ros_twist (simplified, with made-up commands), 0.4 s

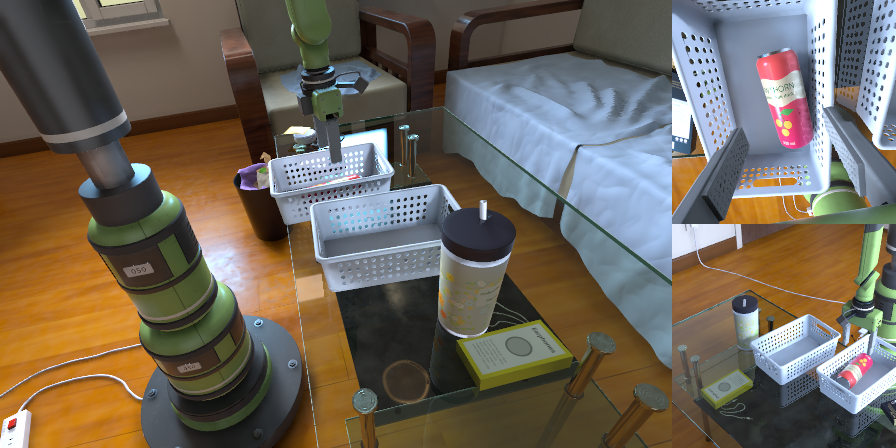R 174 351 137, 1 2 -100, 81 -58 0, 73. Camera 612 -209 477, -50 62 -60, 82 56 -10

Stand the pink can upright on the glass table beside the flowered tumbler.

twist: {linear: {x: 0.010, y: 0.018, z: -0.027}, angular: {x: 0.00, y: 0.00, z: 0.00}}
gripper: {position: 0.073}
